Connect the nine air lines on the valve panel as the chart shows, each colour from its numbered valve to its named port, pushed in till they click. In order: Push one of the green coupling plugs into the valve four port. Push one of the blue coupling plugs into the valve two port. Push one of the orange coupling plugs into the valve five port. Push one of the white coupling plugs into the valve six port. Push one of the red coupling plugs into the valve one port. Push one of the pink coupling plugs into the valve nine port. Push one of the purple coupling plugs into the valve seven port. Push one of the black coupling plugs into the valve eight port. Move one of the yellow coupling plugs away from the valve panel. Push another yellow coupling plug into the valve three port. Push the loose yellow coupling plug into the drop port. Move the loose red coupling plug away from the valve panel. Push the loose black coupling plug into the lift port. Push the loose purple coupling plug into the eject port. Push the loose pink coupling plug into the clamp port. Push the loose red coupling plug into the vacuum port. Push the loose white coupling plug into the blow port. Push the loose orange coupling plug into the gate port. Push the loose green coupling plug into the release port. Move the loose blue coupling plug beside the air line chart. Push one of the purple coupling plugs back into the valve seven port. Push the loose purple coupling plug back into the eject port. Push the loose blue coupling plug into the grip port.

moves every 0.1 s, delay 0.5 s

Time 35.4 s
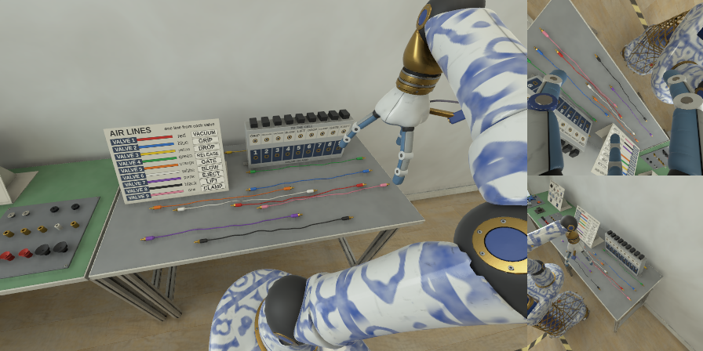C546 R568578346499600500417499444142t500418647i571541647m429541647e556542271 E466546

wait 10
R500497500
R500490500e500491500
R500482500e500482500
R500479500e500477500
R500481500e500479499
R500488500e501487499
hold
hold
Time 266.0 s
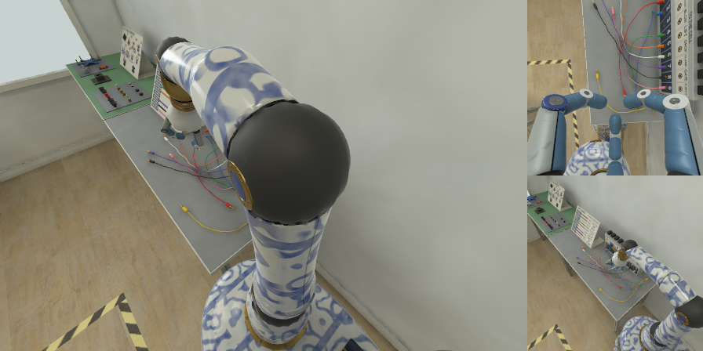C548 R450595372478592531597517518026t500479632i518510632m482511632e506531284 E458548

hold
hold
hold
B500501498
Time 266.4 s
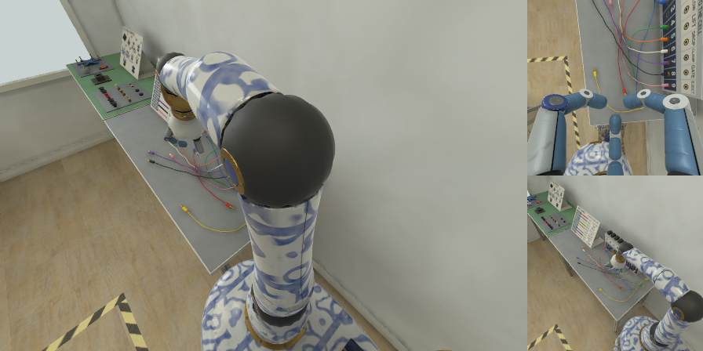C548 R450602373482594529598515515026t500479632i518510632m482511632e504531287 E458548

B499504493
B499509486
B498513478
B498517471
B497521465
B497525459
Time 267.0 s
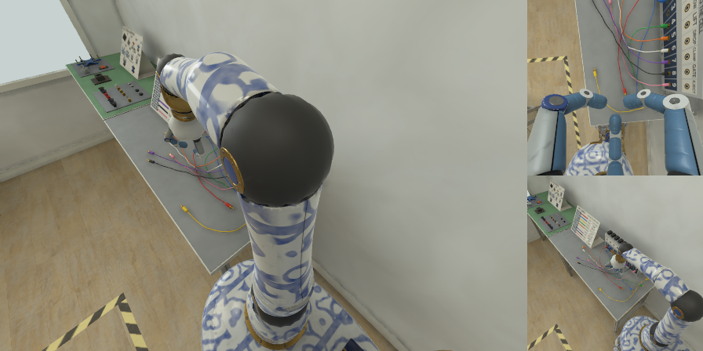C548 R450602373482594529598515515026t500479632i518510632m482511632e504531287 E458548

B496528452
B496532446
B496536440
B496539436
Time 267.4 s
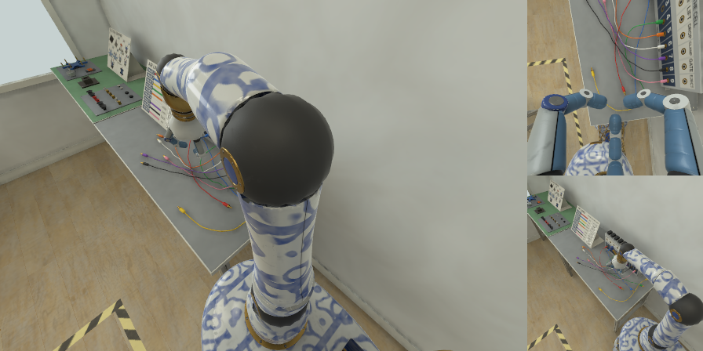C548 R449602373482594529598515515026t500479632i518510632m482511632e504531287 E458548

B496541432
B496544427
B495546423
B495548420
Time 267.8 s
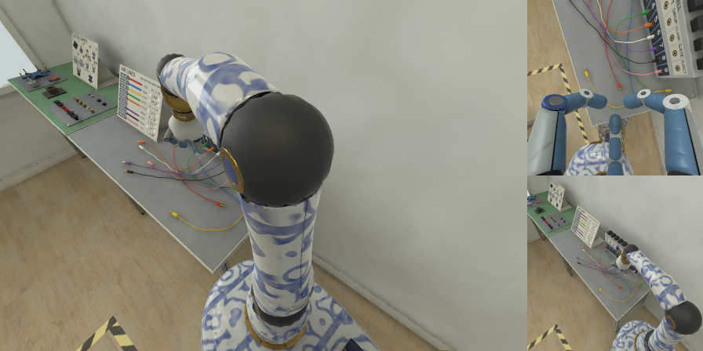C548 R449602373481594529598515515026t500479632i518510632m482511632e504531287 E458548

B495550417
B496550416
B496551414
B496553412
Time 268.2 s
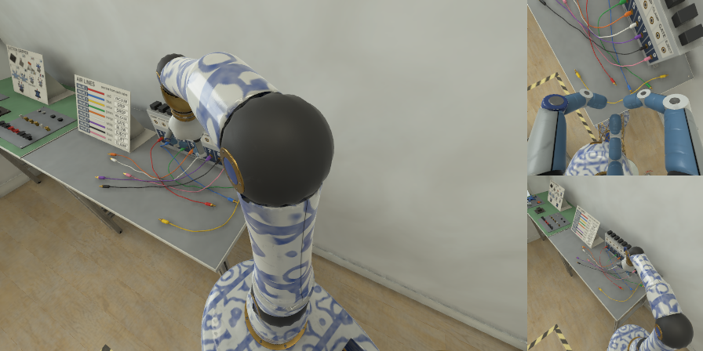C548 R449602373481594529598515515026t500479632i518510632m482511632e504531287 E458548

B495553413
B495553413
B495551414
B496551414
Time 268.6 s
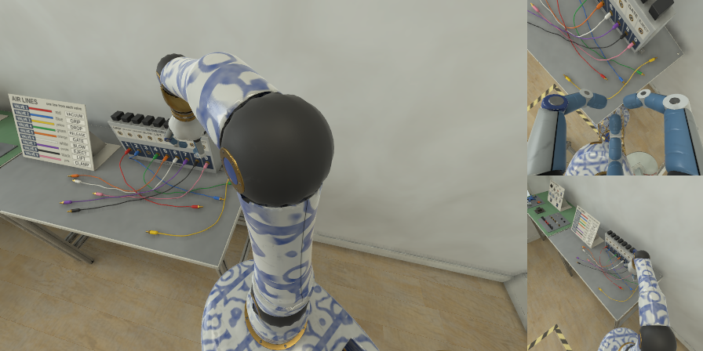C548 R450602373481594529598515515026t500479632i518510632m482511632e504531288 E458548

B496549418
B496548421
B495547422
B495544427
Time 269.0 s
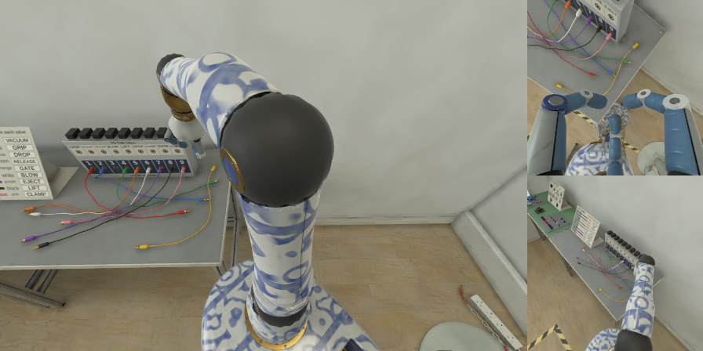C548 R449602373481594529598515515026t500479632i518510632m482511632e504531288 E458548

B496542430
B496538436
B496535441
B496532446
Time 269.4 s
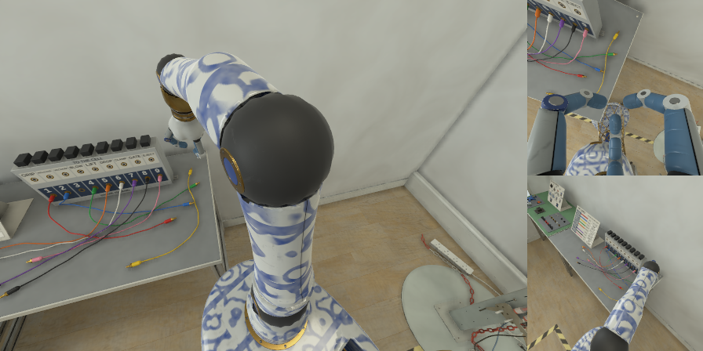C548 R449602373481594529598515515026t500479632i518510632m482511632e504531287 E458548

B497529452
B497526457
B497521465
B497517472
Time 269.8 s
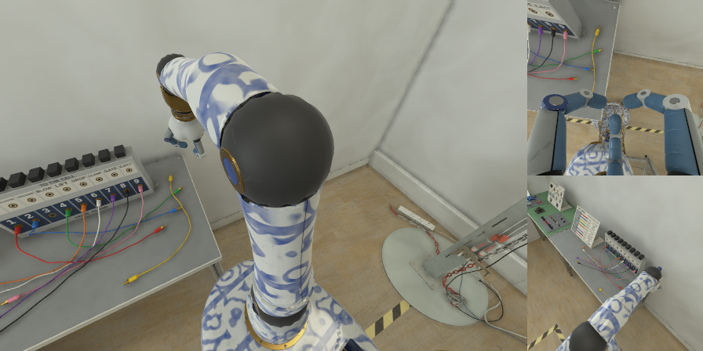C548 R450602373482594529598515515026t500479632i518510632m482511632e504531288 E458548

B498513478
B499509485
B500504492
B500503497
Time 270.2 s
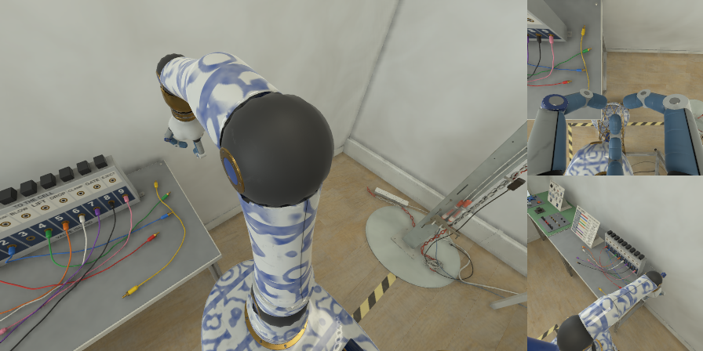C548 R450602373482594529598515515026t500479632i518510632m482511632e504531287 E458548

B500508500
B500516501
B500523501
B500530501
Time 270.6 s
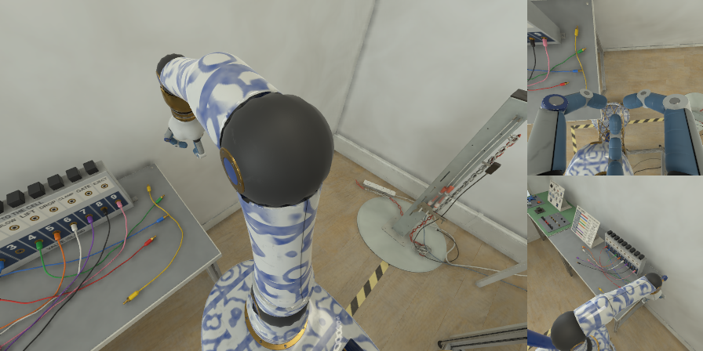C548 R450602373482594529598515515026t500479632i518510632m482511632e504531288 E458548

B501537500
B501543500
B501547500
B501551501
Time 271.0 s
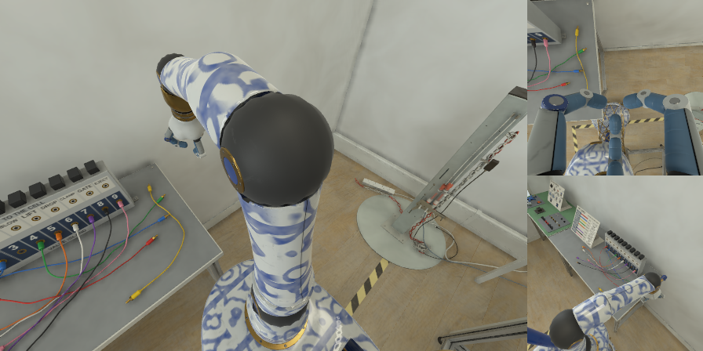C548 R449602373481594529598515515026t500479632i518510632m482511632e504531287 E458548

B501553501
B501554500
B501553500
B501551501
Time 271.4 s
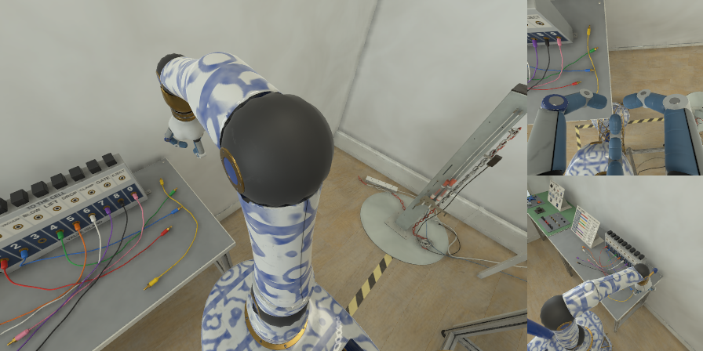C548 R450602373481594529598515515026t500479632i518510632m482511632e504531287 E458548

B500548501
R500500500 B500544500
B501538500
B501533500
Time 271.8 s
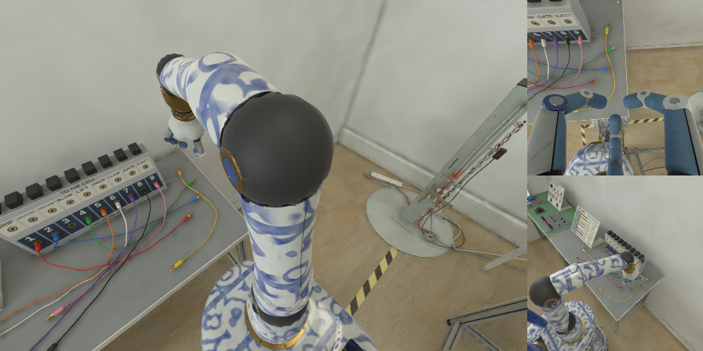C548 R450602373482594529598515515026t500479632i518510632m482511632e504531287 E458548

B500526500
B500518500
B500510500
hold
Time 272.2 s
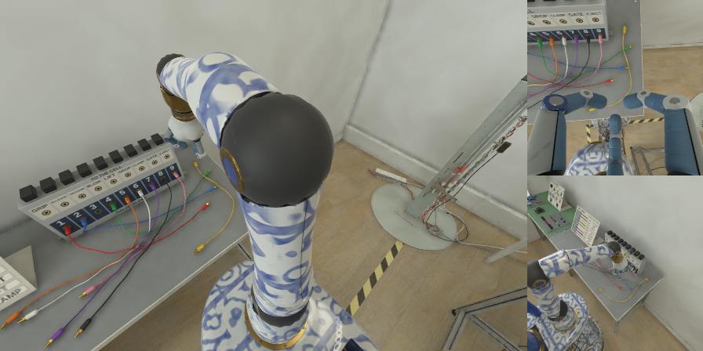C548 R450602373482594529598514515026t500479632i518510632m482511632e504531288 E458548

hold
hold
hold
E502500
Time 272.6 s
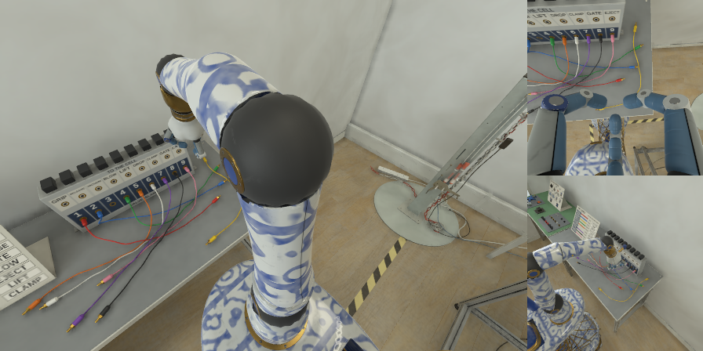C548 R449602373482594529598514515026t500479632i518510632m482511632e504531288 E458548

E518500
E548500
E583500
E610500
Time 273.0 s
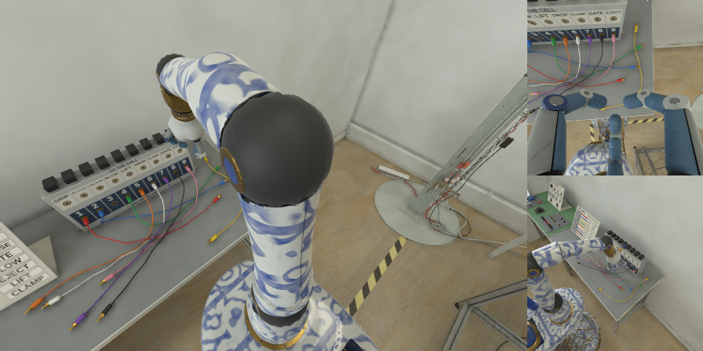C548 R449602373482594529598515515026t500479632i518510632m482511632e504531287 E458548

E623500
E617500
E592500
E557500
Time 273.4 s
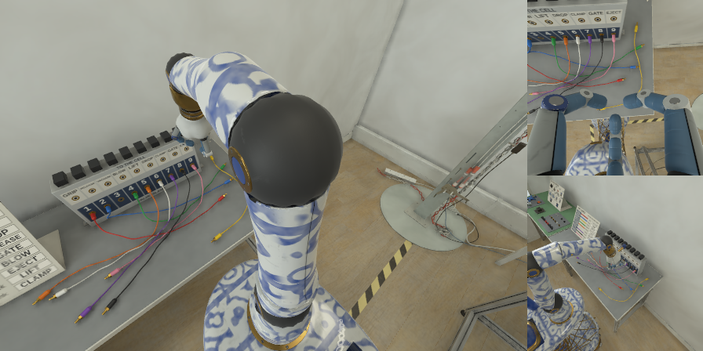C548 R458602376483594530599515509026t500479632i518510632m482511632e508531287 E461548

hold
hold
hold
hold
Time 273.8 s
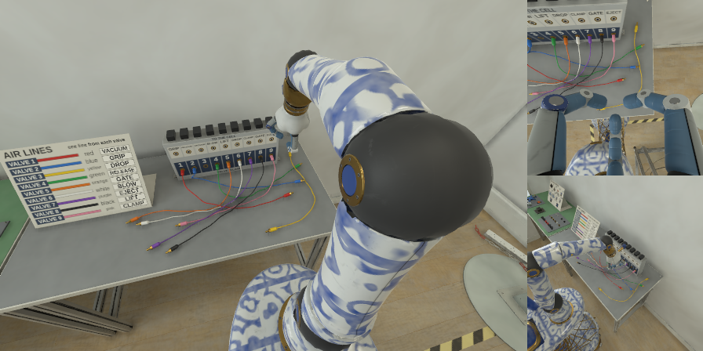C548 R529602380499594534592515463026t500479632i518510632m482511632e532531278 E489548

hold
hold
R505508507501504502500
R510518516502508503500
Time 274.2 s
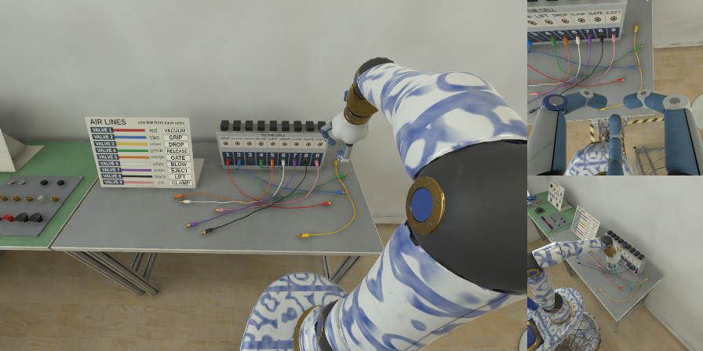C548 R557602372506594534583515446026t500479632i518510632m482511632e541531272 E500548

R515528525504512505500
R517534530505515506500
R519538533505517507500
R521540535506517508500
R521540536506517508500
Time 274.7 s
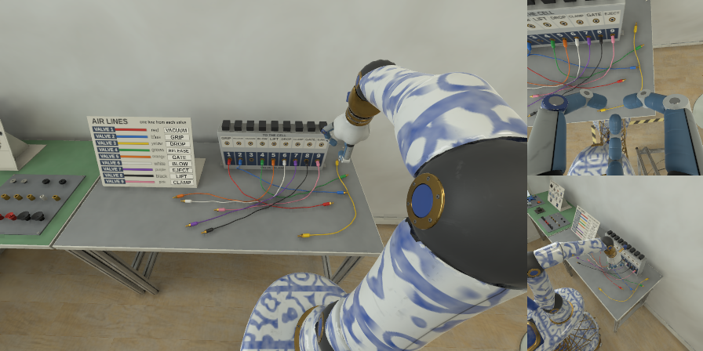C548 R559604374505594534580517443026t500479632i518510632m482511632e541531273 E500548

R521540535506518508500
R521539536507518508500
R521540536507517508500
R522540536506517509500
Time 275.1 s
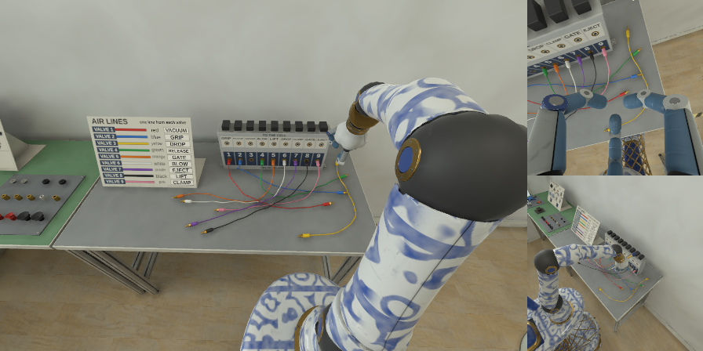C548 R566619387505592538564527428026t500479632i518510632m482511632e545534285 E500548

R522540535506517509500
R521540535506517509500
R520540535507517510500
R519539533506516509500
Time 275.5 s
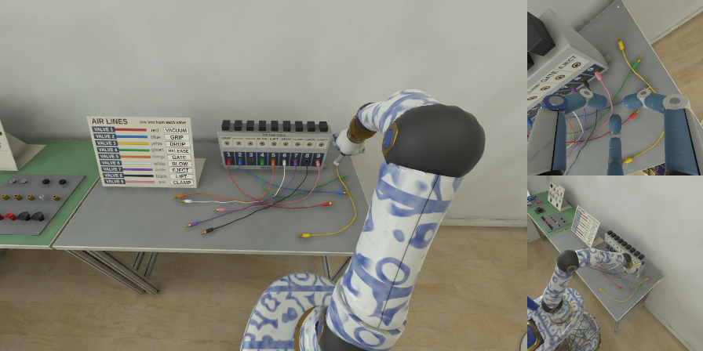C548 R575636402504590544541539417026t500479632i518510632m482511632e551542302 E500548

R518537529505514508500
R511532520504509505500
R506525510503505503500
R502514504
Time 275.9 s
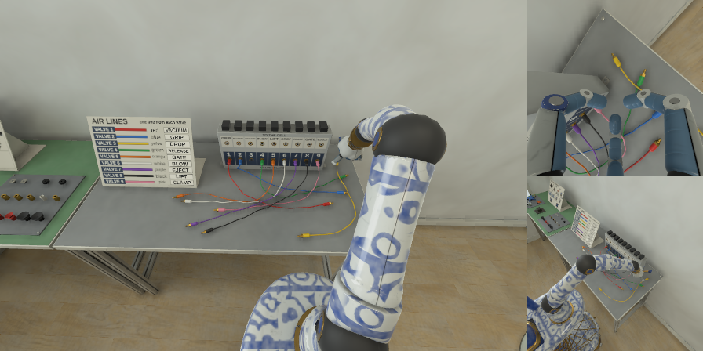C548 R584652417504587549514548414026t500479632i518510632m482511632e558555318 E500548

hold
hold
hold
R501505507t500499500i501501500m499500500
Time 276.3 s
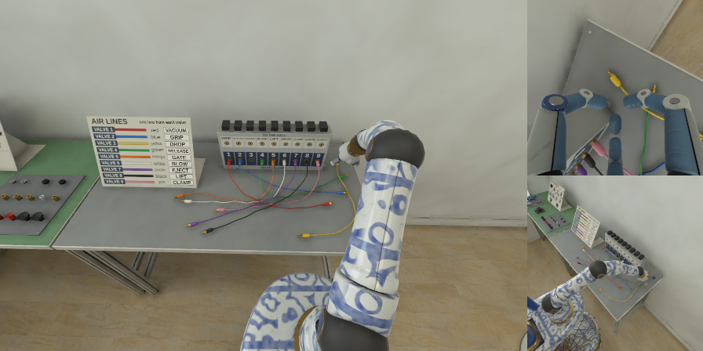C548 R590667427504585553495553416026t500479632i518510632m482511632e563569329 E500548

R502511515e503518509
R503516520
R503516520501500499500
R502518517
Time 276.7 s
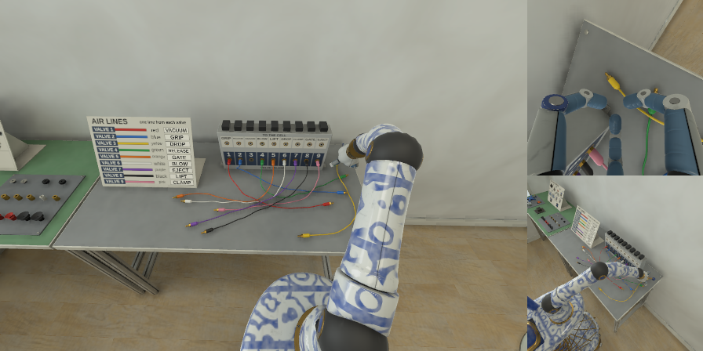C548 R590669428504584554493554416026t500479632i518510632m482511632e565572330 E500548

R501519514
R501519509
R500515505
R500508501
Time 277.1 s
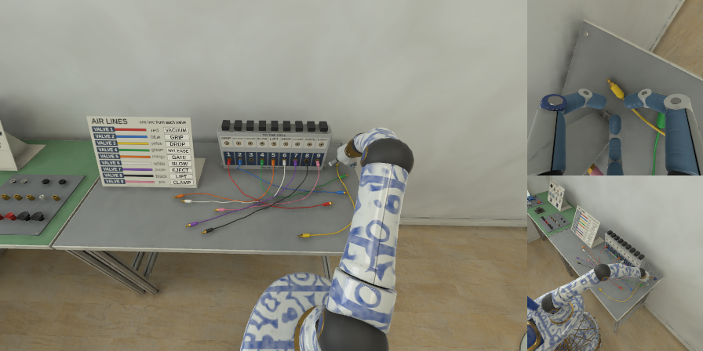C548 R591674434504584554494554416028t500478632i519511633m481511633e565578333 E500548

R500503500
hold
hold
R500501500
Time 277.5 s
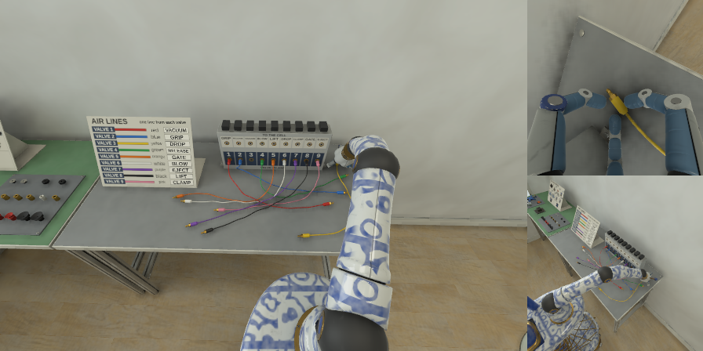C548 R592682439504584554494554416028t500478632i519511633m481511633e565589338 E500548

R500502500
Ri500500501
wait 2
Rt500506500i496498500m505498500
R499502501t500510500i491495500m509496500
Rt500501499i497499499m503499499
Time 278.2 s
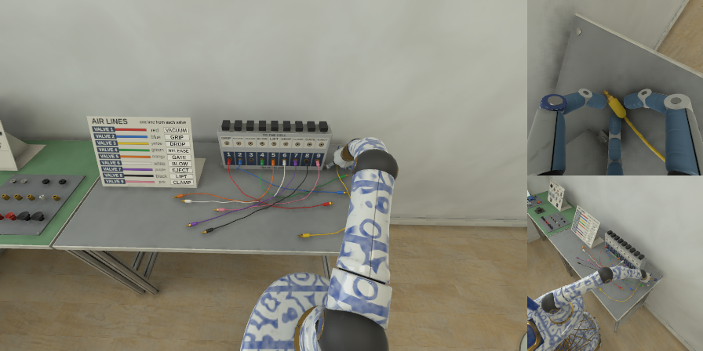C548 R592684439505584555494555417028t500478632i519510632m481510632e565591339 E500548

R499502500t500503498i494497497m506497497
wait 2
Rt500503499i495498498m504499498
Rt500503499i494498497m505498497
Rt500503499i493497496m506498497
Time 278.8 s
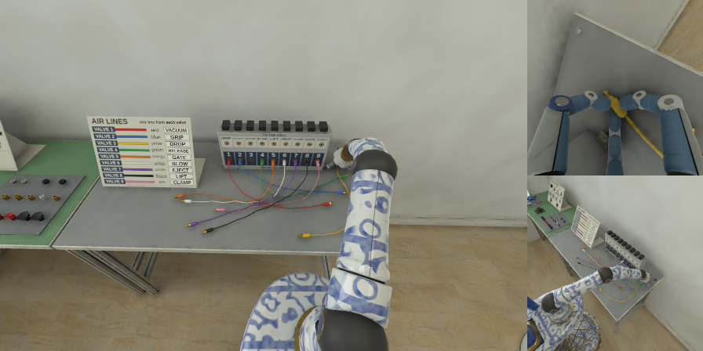C548 R592684439505584555494555417016t500483632i514507632m486507632e565591339 E500548

Rt500503499i492497495m507497496
R500499500m508497496
R499490494t500503499i491496494m508497495
R498478487t500503499i490496493m509497494
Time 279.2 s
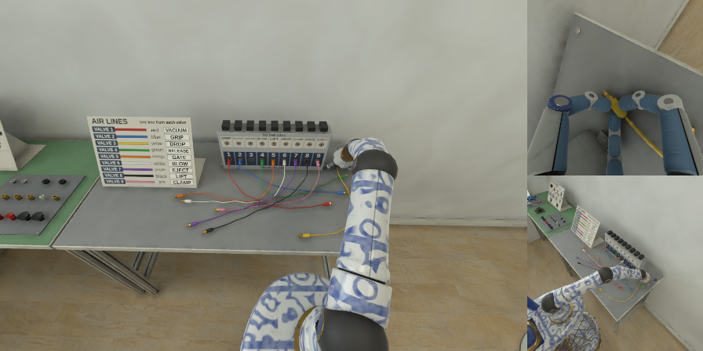C548 R592684439505584555494555417013t500486630i513506631m487506631e565591339 E500548

R498466477t500503499i489496492m510496493
R497462469t500503499i488496492
R496462463t500503499i488496491m511496492
R496464459t500503499i487495490m512495491
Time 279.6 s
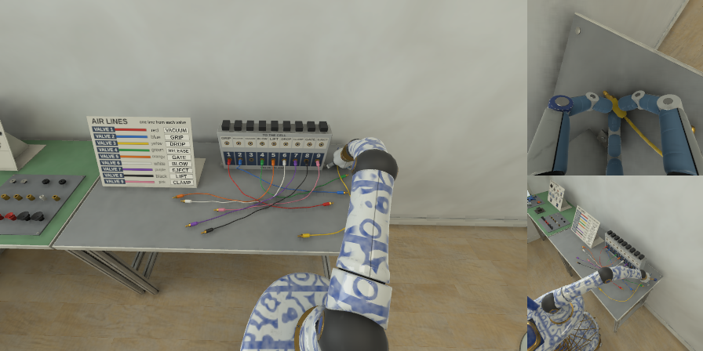C548 R591684439505584555494555417011t500487630i513506631m488506631e565590339 E500548

R496465458
R496466458
R493467457
R488469458t500503500i486496490m513496491
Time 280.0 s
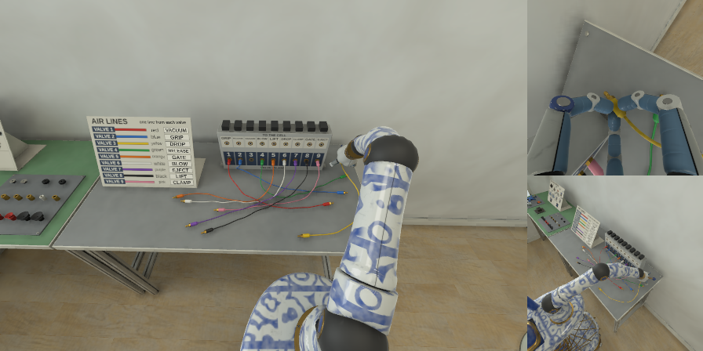C548 R590670429505583555494556417010t500489629i513506631m488506631e565575332 E500548

R476478466501499500500
R462487475502499501500
R453498486503499501500
R448505494503499500500t500502499
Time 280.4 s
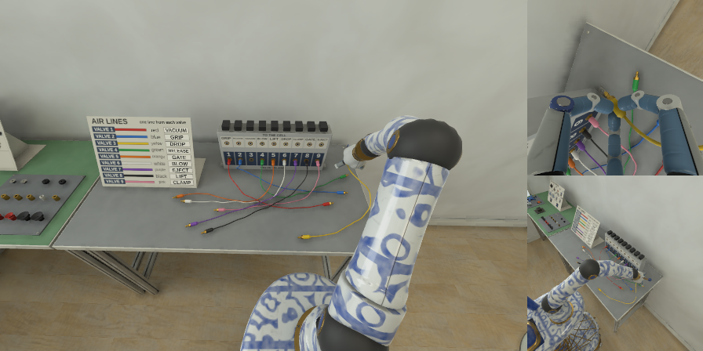C548 R589656411505583555494556417010t500489629i513505631m488506631e564557317 E500548

R446509498504499500500
R447509499504499500500
R447510498504499501500i485496489
R447510499504499500500t500502500e476501509
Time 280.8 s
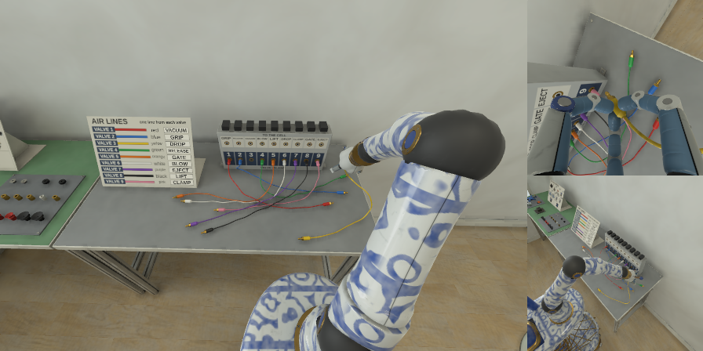C548 R577648398504581558494558419010t500489630i513506631m488506631e559544304 E500548

R447509499504499500500m514496490e472502510
R446508499504499500500e472504509
R447509498504499500500e474506510
R447510499505499500500e474508511
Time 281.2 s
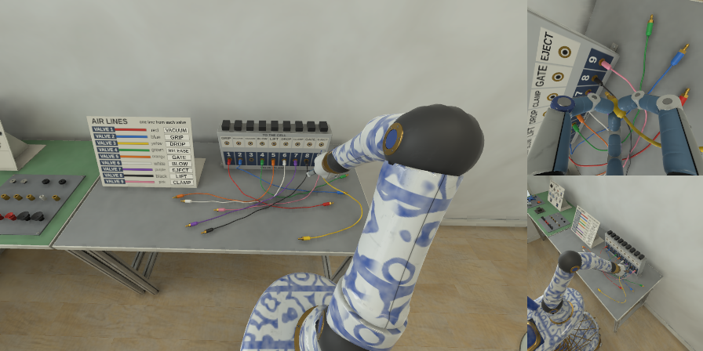C548 R555651398504578563495563422010t500489629i513506631m488506631e552542303 E500548

R447509499505499500500
R447509499504499500500m514497490
R447509499504499500500t500501500
R448510500505499500500i484497488
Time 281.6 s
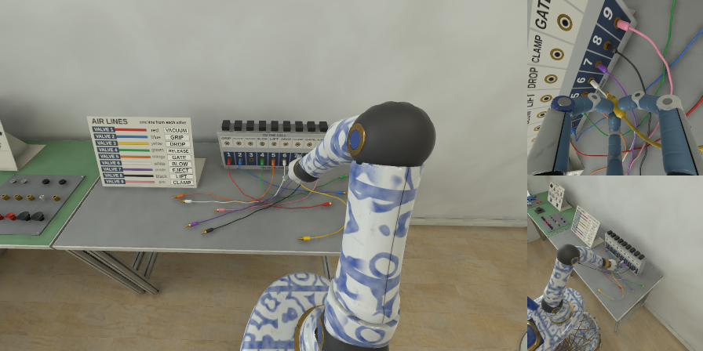C548 R532655397503574567496567426010t500489630i513506631m488506631e541543307 E500548

R450512504505499500500
R453514511504499500500
R466518524503500500500
R480519534
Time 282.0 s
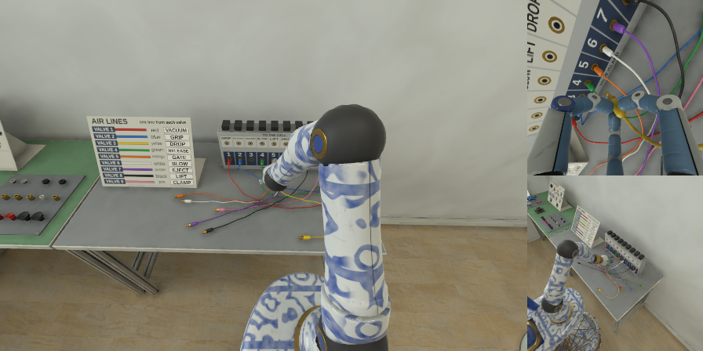C548 R510659397502570572497572430010t500489630i513506631m488506631e530547311 E500548

R492513535t500500501
R499506529
R501501517501499501500
hold
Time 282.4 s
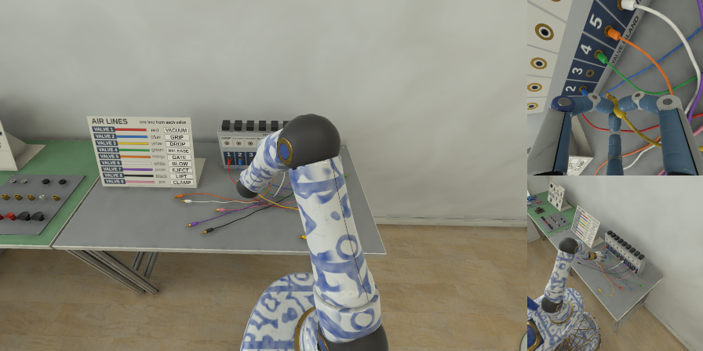C548 R490664401502565576499576435009t500489630i512506631m488506631e519554317 E500548

R501499501
hold
R501500502
R503500508501499500500m515497489
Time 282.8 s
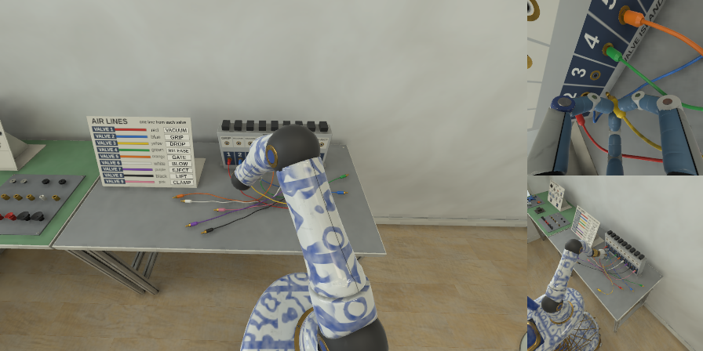C548 R486669414502565576498576435010t500489630i512506631m488506631e514564325 E500548

R505499514502498500500
R505499516502498500500t500500501
R503499516502498500500
R501499514t500506496i487493491m513493491
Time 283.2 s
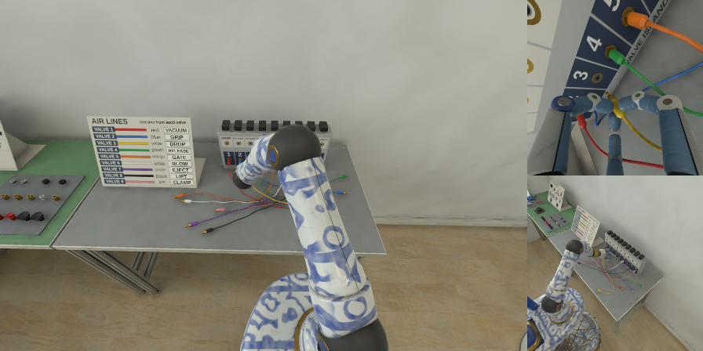C548 R487669415501564577498577436010t500489630i512506631m488506631e515565326 E500548

R501500511
R501500508
R501499507t500506497
R501499507
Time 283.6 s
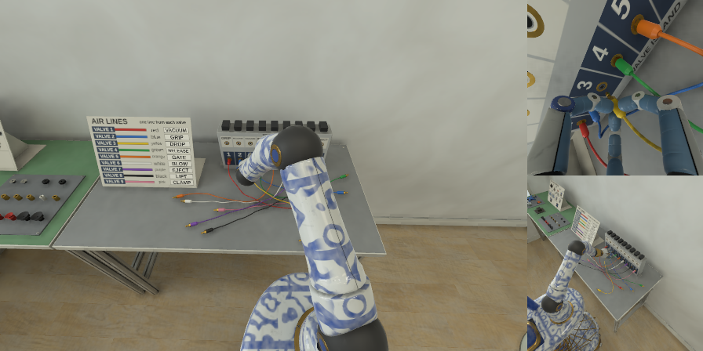C548 R488669420499562578500578438010t500489630i512506631m488506631e516567328 E500548

R500499507
R500499506
R500500504
hold
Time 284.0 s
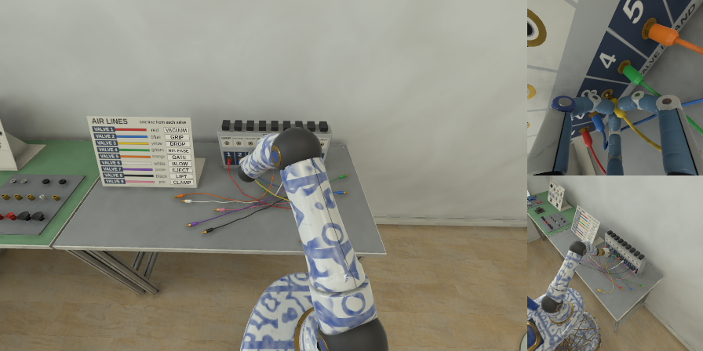C548 R488669424499562578500578438009t500491628i513506632m488506632e517569329 E500548

hold
hold
R501500501i486493490
R501501499501500500500t500500501i490495493m510495493
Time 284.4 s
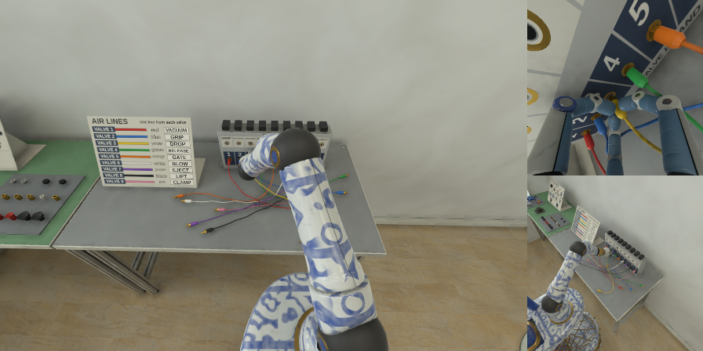C548 R488669426499562578500578438008t500492628i512507632m488506632e516570330 E500548

R501502495506500499500t500494503i497499498m502500498
R501502492512501500500t500490504i503502500m497503500e500506504
R500502490515501500500t500491504i504504501m496504501
R499502489516501500500i504505501m497504500
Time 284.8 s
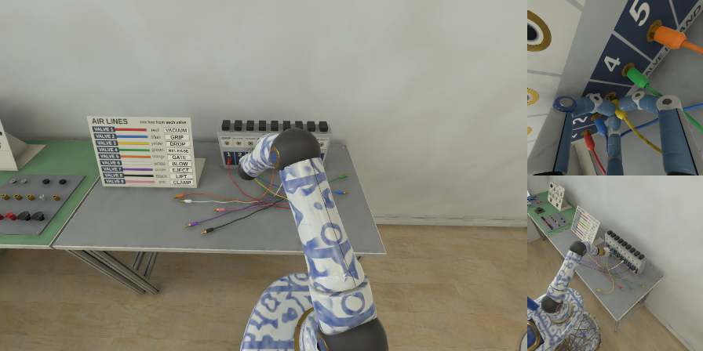C548 R488669426499562578500578438008t500492628i512507632m488506632e516570330 E500548

R499503490517501500500i503505501
R500503491517501500500i503504501m500501500e497520511
R500503490517501500500e501524513
R500502491516501501500m500499500e503525513
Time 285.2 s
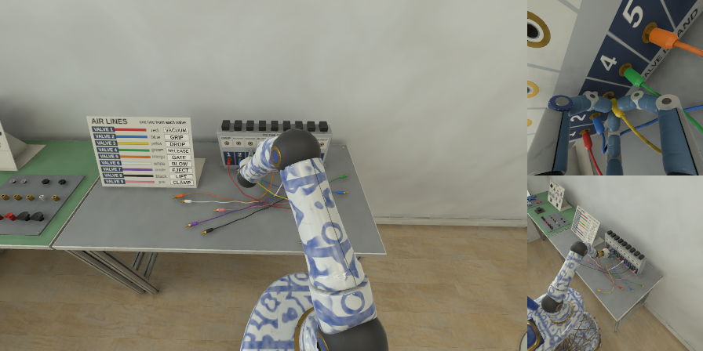C548 R489669424500553585500585447014t500485631i513506632m486507632e517571330 E500548

R499501494510500501500e502519509
Ri500499500
R500500499502500500500
Ri499499500
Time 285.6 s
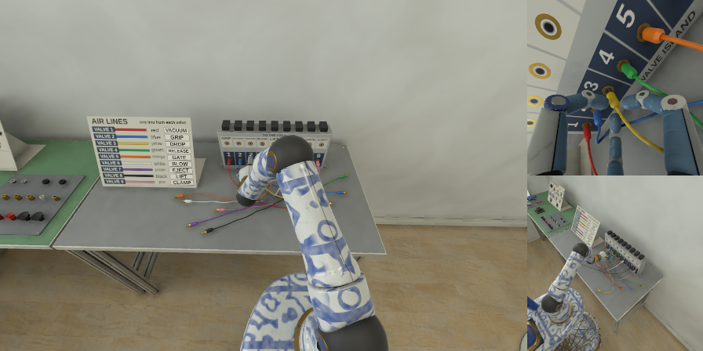C548 R488670420502532595500595468022t500481633i517511633m484510632e515577333 E500548

hold
Rt500503500i498499500m502499500
Rt500505500i495497500m504498500
Rt500505500m504498500
